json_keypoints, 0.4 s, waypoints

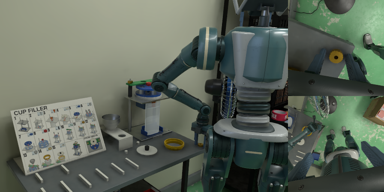R 288 -12 674, 0 0 -100, 0 -100 0, 110. L 305 190 16, 0 0 -100, -51 -86 0, 46. Base. Camera -1196 254 705, 95 17 -27, 18 -98 3
{"right": {"points": [287.9, -12.0, 793.7, 287.8, 53.1, 673.7, 287.9, -76.9, 673.7]}, "left": {"points": [305.0, 189.1, 135.7, 288.2, 161.4, 15.6, 322.1, 217.9, 15.9]}, "base": [0.0, 0.0, 0.000]}

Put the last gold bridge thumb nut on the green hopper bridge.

{"left": {"points": [304.9, 189.2, 135.7, 300.0, 181.1, 15.6, 310.2, 198.2, 15.7]}, "base": [-0.2, 0.2, 0.000]}
